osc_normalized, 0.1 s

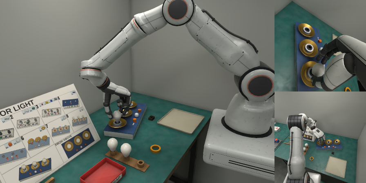R 635 -23 103, 0 0 -100, -38 -93 0, 53, tips 21 30 177, 34 103 178, 8 104 178, -14 57 91, -31 57 82. Base. Camera 151 775 594, 39 -84 -37, -91 -41 -1

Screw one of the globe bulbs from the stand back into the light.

[0.003, 0.004, 0.001, 0.001, -0.001, 0.292, 0.23, 0.000, 0.000, 0.000, 0.000, 0.000, 0.000, 0.000, 0.000, 0.000, 0.000, -0.001, 0.009, 0.005, -0.007, 0.006, 0.000, 0.000, 0.000]
